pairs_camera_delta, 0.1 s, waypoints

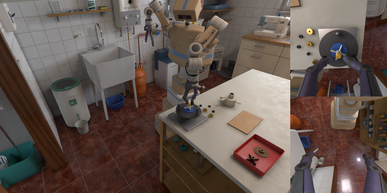R 37 -465 1378, 5 83 55, 39 49 -78, 126, tips 0 -74 146, 0 74 147. L 269 26 968, 5 83 55, -83 34 -44, 24, tips 0 20 146, 0 -21 147. Base. Camera 702, -5 -84 -55

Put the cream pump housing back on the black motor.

R: position x=+0 y=+0 z=+0 rotation rx=-0.1 ry=+0.0 rz=+0.0 | L: position x=+51 y=-21 z=+10 rotation rx=-0.9 ry=-10.2 rz=-6.7 grip=+26 thumb thumb_x=+0 thumb_y=+14 thumb_z=+0 index index_x=+0 index_y=-12 index_z=+0 | base forward=-1 left=+0 turn_left=+0.0
